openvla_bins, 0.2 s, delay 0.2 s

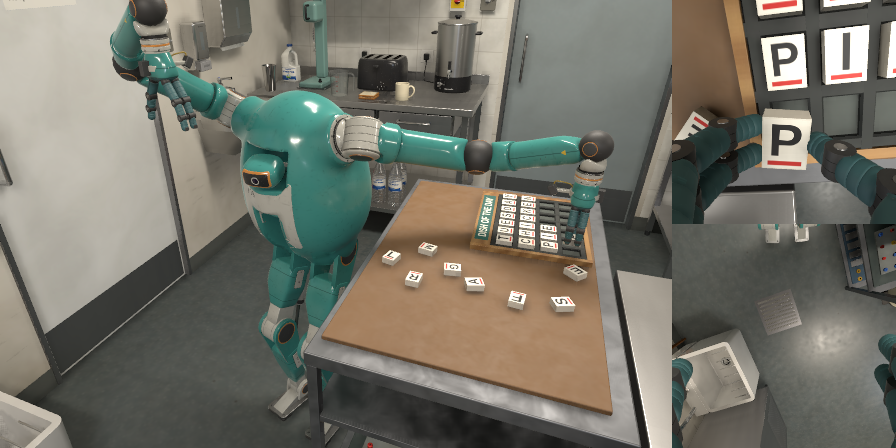R -386 -245 1105, 2 88 47, 78 27 -56, 126, tips 0 -75 146, 12 74 147, -12 74 147. L 599 30 1200, 1 89 45, 49 -40 77, 28, tips 0 24 145, 12 -21 147, -12 -21 147. Base. Camera 679, -2 -88 -47

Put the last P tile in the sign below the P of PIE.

128 128 128 128 128 128 255 128 128 128 128 128 128 128 128 128 128 128 128 127 125 127 27 128 130 129 128 128 128 128 128 128 128 128 128
